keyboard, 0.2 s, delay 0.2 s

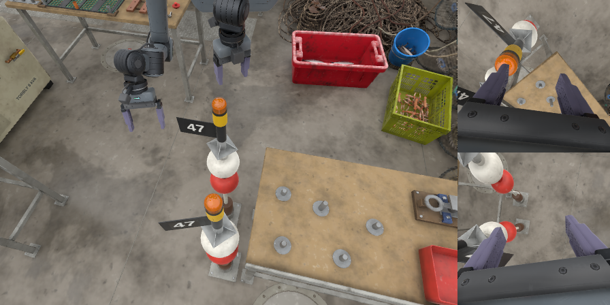R -286 698 522, 5 90 -43, -100 1 -10, 94. L 1 566 614, -1 100 -1, 91 1 41, 74. Base. Camera 1808, -1 86 51, 100 1 0

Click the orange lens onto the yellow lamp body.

-
